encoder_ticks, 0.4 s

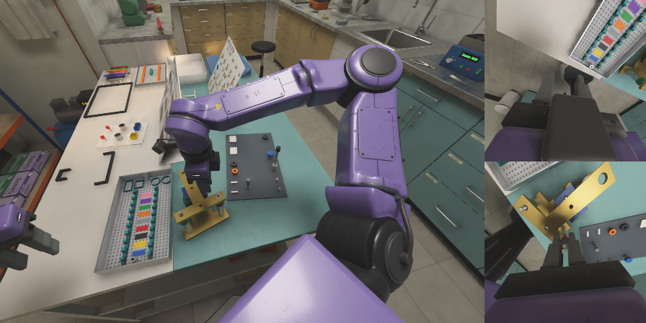R joints 133 49 59 124 86 94 -15, 399 -164 169, 0 -1 -100, 78 -62 1, 16. L joints 141 43 49 111 -30 -93 70, 453 186 201, 0 0 -100, -16 -99 0, 42. Torso joints 737. Base. Head -40 49. Camera 110 -50 600, 51 -42 -75, -64 -77 0
3560,2609,2714,3460,3022,3120,1877,16,3651,2539,2608,3314,1709,991,2845,42,737,0,0,2048,1593,2602

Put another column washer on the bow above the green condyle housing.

3521,2447,2812,3400,3090,3100,1989,13,3651,2539,2608,3314,1709,991,2845,42,737,0,0,2048,1594,2602
